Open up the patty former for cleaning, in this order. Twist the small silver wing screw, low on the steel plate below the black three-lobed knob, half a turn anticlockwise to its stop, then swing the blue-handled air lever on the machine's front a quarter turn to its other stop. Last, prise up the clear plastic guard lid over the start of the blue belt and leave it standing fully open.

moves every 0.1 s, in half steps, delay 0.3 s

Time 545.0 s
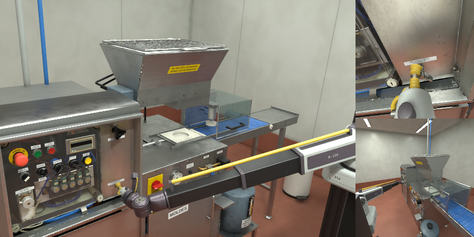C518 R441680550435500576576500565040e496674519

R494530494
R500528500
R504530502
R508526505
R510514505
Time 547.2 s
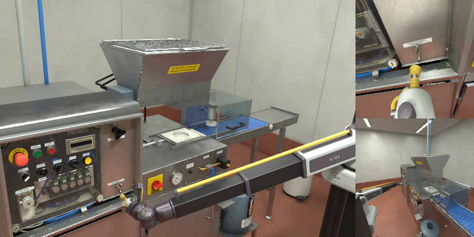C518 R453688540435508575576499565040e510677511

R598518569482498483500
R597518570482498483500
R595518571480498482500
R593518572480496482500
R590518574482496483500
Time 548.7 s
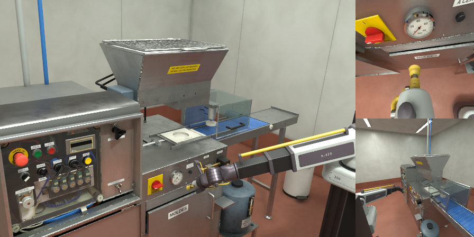C518 R523702590445566552569500573040e573662566

R584522580
R583522583
R582522581
R582522581
R580524580
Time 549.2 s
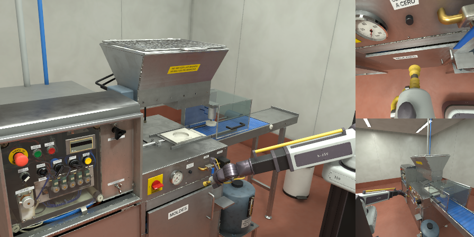C518 R547708613446567551569500573040e598666587

R563522569
R545516550
R523508526
R508504509
hold
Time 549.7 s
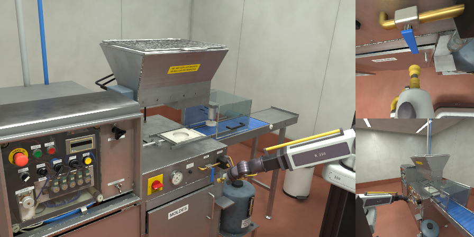C518 R565713631446567551569500573040e612669600

hold
hold
R478510532
R457520564
R448534565
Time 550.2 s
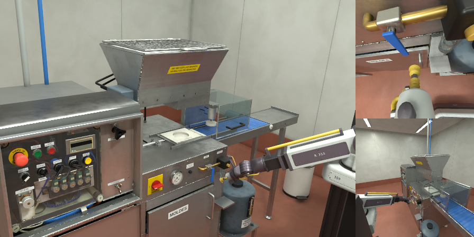C518 R568714635446567551569500573040e615670602

R457538541
R467530518
R470520504
R468510487502500503500
R464504475507500507500
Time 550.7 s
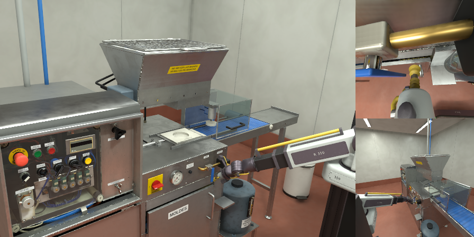C518 R557721646446567551569500572040e604677613

R461498470509500511500
R456492466511500510500
R456484463511500510500
R456476463511500510500
R459470467512500512500
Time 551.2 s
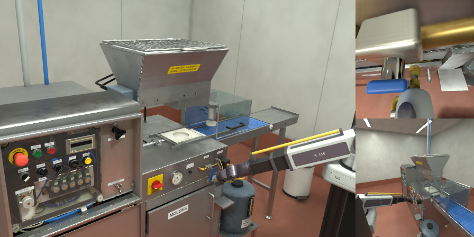C518 R550722643443562554569501572040e599680610

R462464472512502512500
R468460478511502510500
R473456483510502508500
R481458488
R486462492
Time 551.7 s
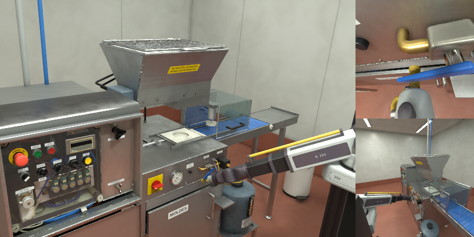C518 R542716635437551559569501573040e594680602

R490468495502500499500
R493476497
R494482499
hold
hold
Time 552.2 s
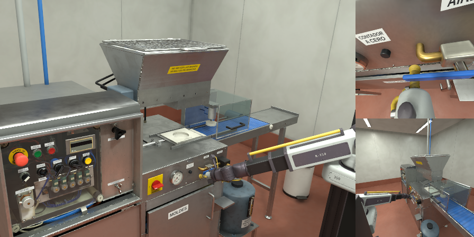C518 R539709633435546561568501573040e592676598

R499496494
R508508486
R526508465497502495500
R545498451
R559464462503506501500
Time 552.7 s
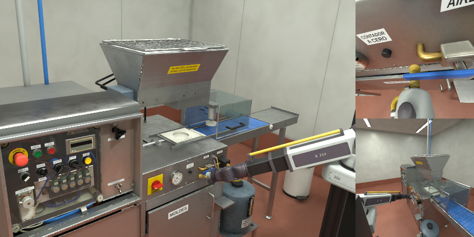C518 R539709632435545561568500573040e593676597

R563432487508510505500
R562416521511514507500
R560416548511514507500
R555424567511514507500
R554430577512512509500
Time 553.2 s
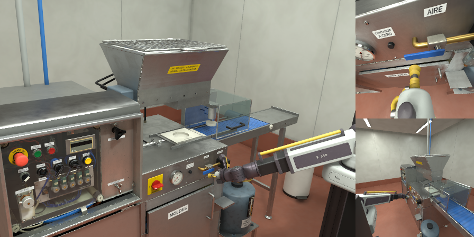C518 R553698626438541567573499568040e605668590

R554440584514512508500
R554448589514512508500
R552454592512514509500
R551460595512514509500
R551466598511514507500
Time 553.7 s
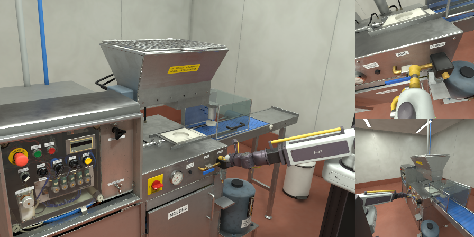C518 R566683644443531576579497561040e614659598

R552472600511514507500
R551478602512514509500
R549482603514512508500
R548488605514512508500
R549492606512514509500
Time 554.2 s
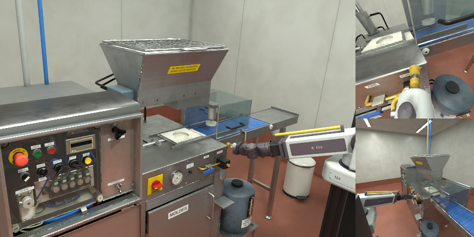C518 R579674669451519585586498551040e623656615

R549500606512514509500
R547506603511514507500
R540514593510512505500
R530518576509510506500
R517514543
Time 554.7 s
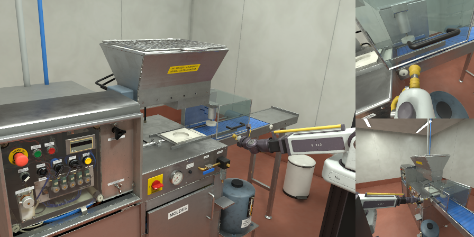C518 R591672696459506591591499541040e628659635

hold
R503498501
hold
hold
R492530521
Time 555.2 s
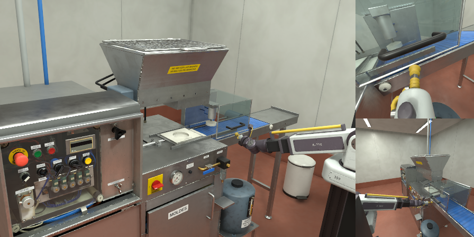C518 R597675709464500593593500536040e630665648

R484556543
R480556555
R483532548
R486512539
R490500530
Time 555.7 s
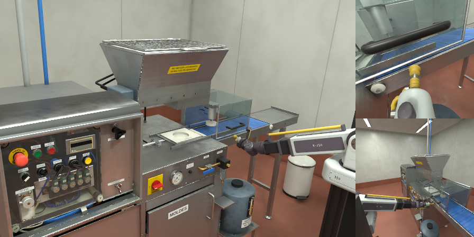C518 R595682715465500594594500535040e628670652

R499480510
R509460492
R518442480
R525424473
R526408470
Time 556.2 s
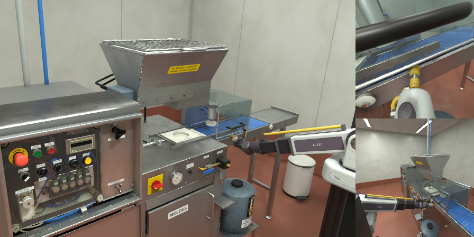C518 R592682722464500593593500536040e625673660

R526400470
R523392472
R520386476499500498500
R515384482497500495500
R512384488493500493500
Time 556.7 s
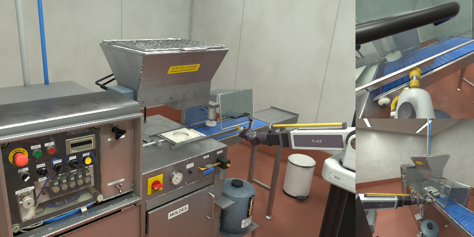C518 R599659714465500594594500535040e632652651

R507386493491500494500
R503388498491500494500
R498390504493500493500
R493388507492500491500
R487386513490500492500
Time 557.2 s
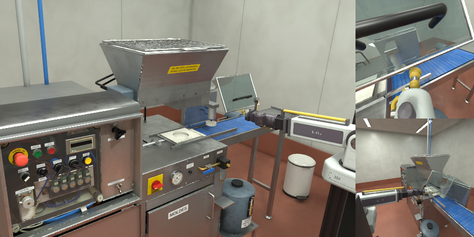C518 R602631711465508593594498535040e636626647

R484386519490500492500
R478386525491498494500
R474388530491498494500
R469388538492500491500
R465392543492500491500
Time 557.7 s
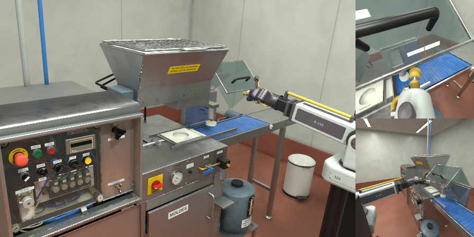C518 R600603713466517592593494535040e633599650

R459396548490500492500
R455398553490500492500
R451404558490500492500
R448408560490500492500
R444414565491500494500
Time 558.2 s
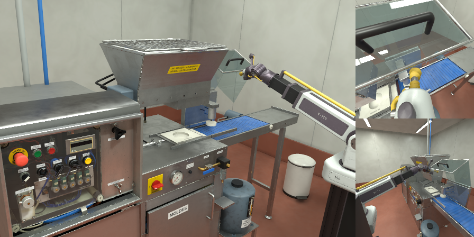C518 R592577722468527591593490536040e623572662

R441418572491500494500
R438424575490500492500
R435430577490500492500
R433436581490500492500
R429442583490498492500
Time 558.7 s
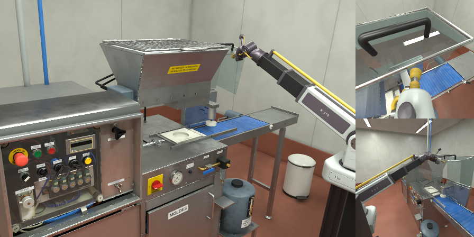C518 R581557736469535588592488537040e612553674

R428448586490498492500
R428456586490500492500
R427464587490500492500
R427468587490500492500
R426476585490500492500
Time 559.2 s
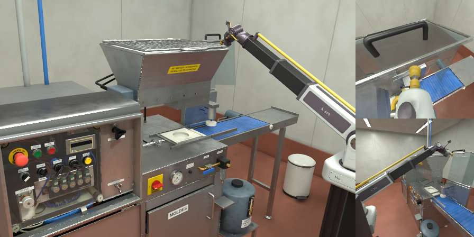C518 R564542755472545585591484539040e594533695

R427482584492500491500
R431490580493500493500
R441494572492500495500
R451498558492500495500
R461502547495500496500
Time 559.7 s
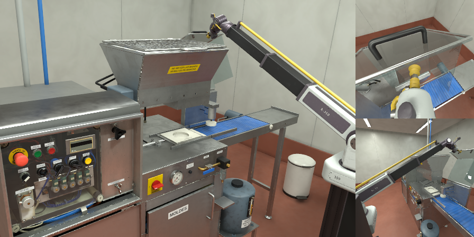C518 R545535777476553581589480540040e574521719

R476504529498500497500
R490502511
R500498500
hold
hold
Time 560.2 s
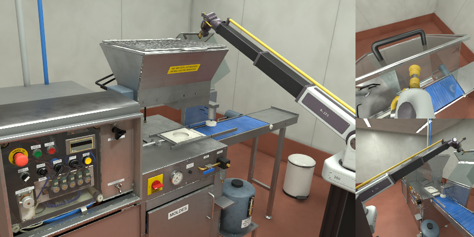C518 R535535789478558578589479541040e561518734

R516500481
R535500457
R555502433495500496500
R567508421490500492500
R571518417487500489500
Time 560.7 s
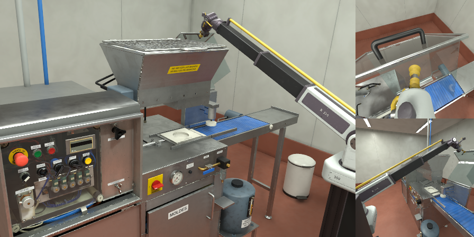C518 R537535787478558579589479541040e562518733

R571524417487500489500
R561524427487500489500
R547524443488500488500
R526516470
R510506489
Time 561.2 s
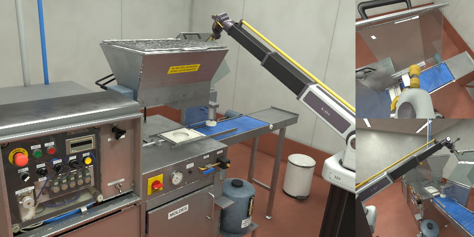C518 R554539767482566573587476543040e576518717

hold
hold
hold
hold
hold
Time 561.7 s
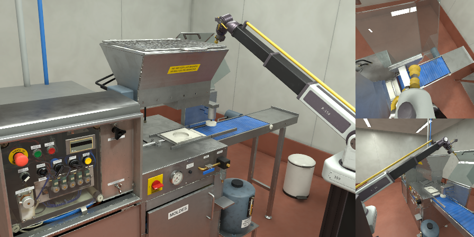C518 R559542761485570570586474544040e581520711

hold
hold
hold
hold
hold
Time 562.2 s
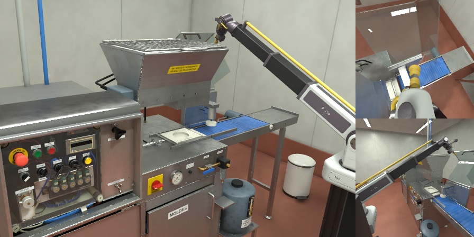C518 R559542761485570570586474544040e581520711

done
